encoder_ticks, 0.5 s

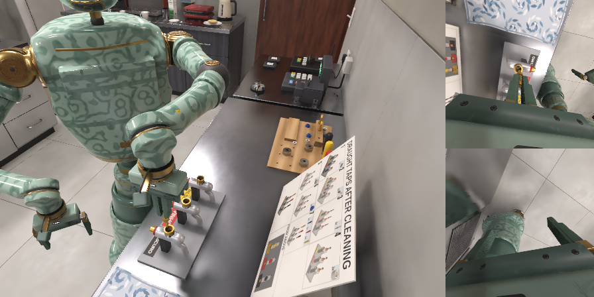R joints 18 46 -45 115 77 -109 84, 327 -250 822, 0 0 -100, 0 -100 0, 110. L joints 96 4 -90 56 127 -111 42, 563 22 1082, 0 -1 -100, -71 -70 0, 7. Torso joints 394. Base. Camera 959 -31 1561, -71 35 -61, 43 90 2
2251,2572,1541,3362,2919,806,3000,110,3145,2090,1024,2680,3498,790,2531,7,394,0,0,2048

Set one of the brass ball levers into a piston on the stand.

2251,2573,1541,3362,2919,806,3000,110,3113,2095,1023,2683,3459,820,2508,0,394,0,0,2048
